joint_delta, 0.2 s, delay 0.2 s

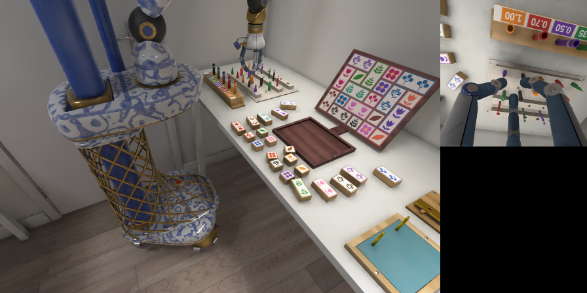R joints 11 29 16 117 -13 36 -58, 462 19 923, -1 0 -100, 31 95 0, 27, tips 0 -22 146, 19 11 147, -18 11 146. Torso joints 578. Base. Camera -57 -796 1312, 31 69 -65, 91 -42 -2

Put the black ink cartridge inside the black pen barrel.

R473634523272463600414500t500500500i500500500m499500501 B500500500
